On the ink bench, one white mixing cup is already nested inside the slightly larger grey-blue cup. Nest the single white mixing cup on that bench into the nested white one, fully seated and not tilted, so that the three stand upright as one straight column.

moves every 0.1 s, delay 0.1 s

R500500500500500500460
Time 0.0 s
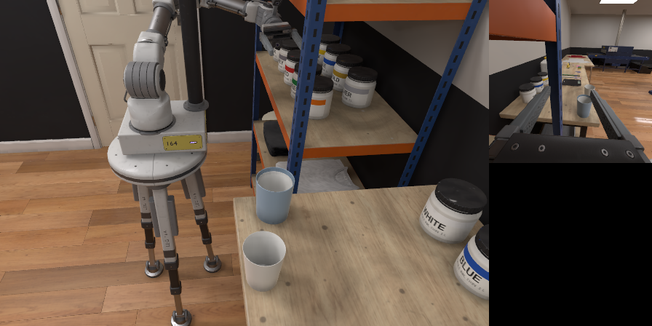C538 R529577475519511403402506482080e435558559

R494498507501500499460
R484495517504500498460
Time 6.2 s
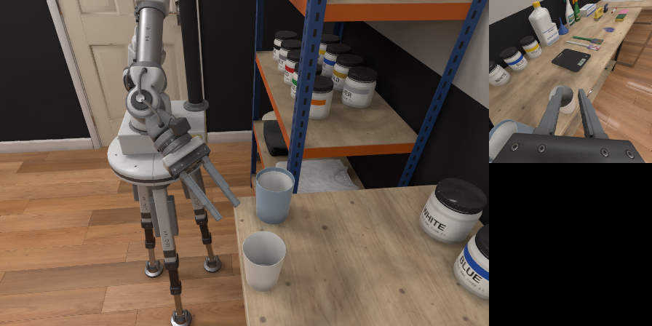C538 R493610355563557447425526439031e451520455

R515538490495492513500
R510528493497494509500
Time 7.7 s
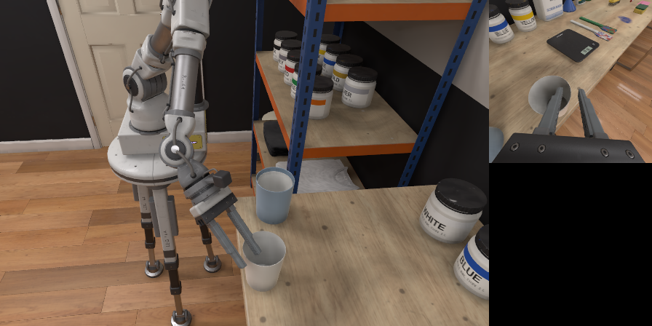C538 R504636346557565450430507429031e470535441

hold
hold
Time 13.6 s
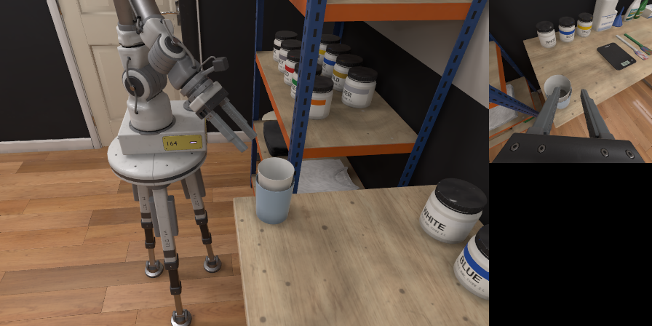C538 R503603400569567471458504409041e420512478

hold
hold
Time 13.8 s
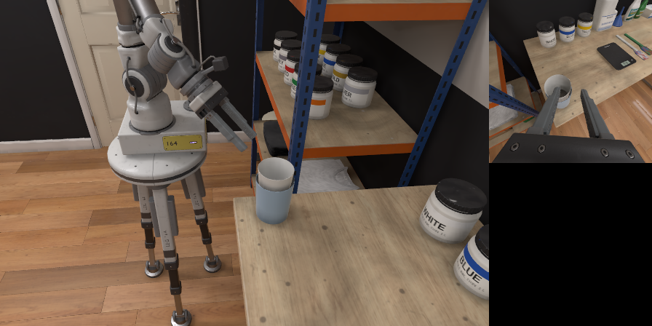C538 R503603400569567472458504409041e420512478

hold
hold
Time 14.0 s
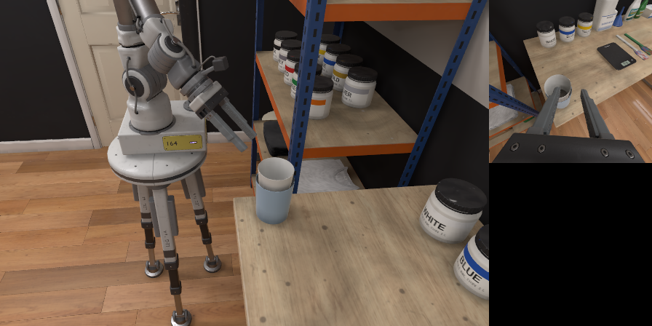C538 R503603400569567472458504409041e420512478

hold
hold
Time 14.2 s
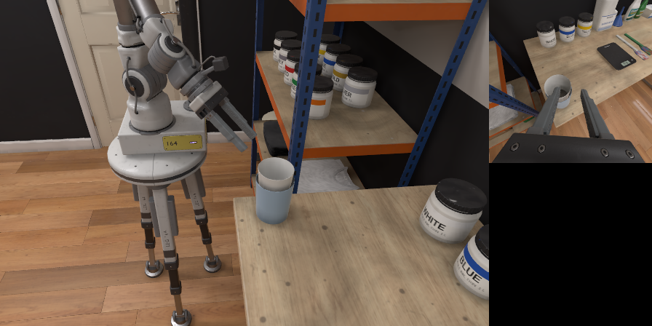C538 R503603400569567472458504409041e420512478

hold
hold
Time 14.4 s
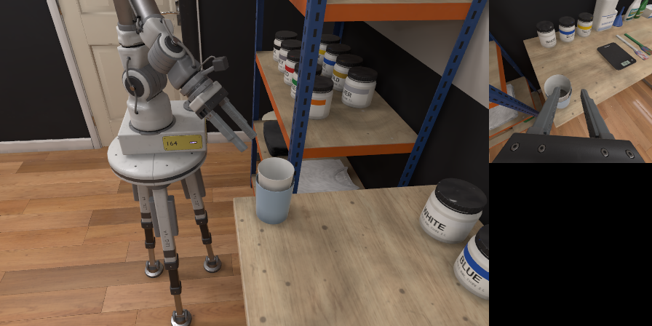C538 R503603400569567472458504409041e420512478

done
